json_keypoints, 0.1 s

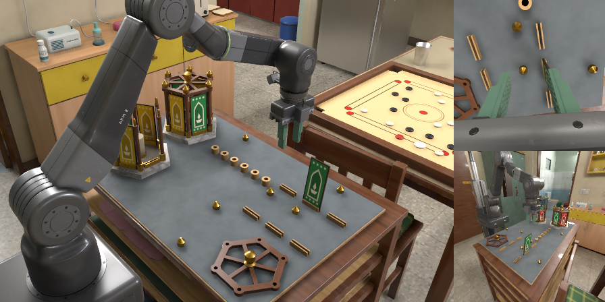R 662 -96 204, 0 0 -100, 100 -10 0, 42. Base. Camera -136 -717 830, 57 61 -55, 74 -68 0
{"arm": {"points": [662.2, -95.8, 324.0, 631.3, -93.0, 204.1, 692.7, -99.0, 204.0]}, "base": [0.0, 0.0, 0.000]}

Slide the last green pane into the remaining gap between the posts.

{"arm": {"points": [678.4, -140.9, 314.5, 647.2, -139.4, 194.7, 708.8, -142.4, 194.4]}, "base": [-0.1, 0.2, 0.000]}
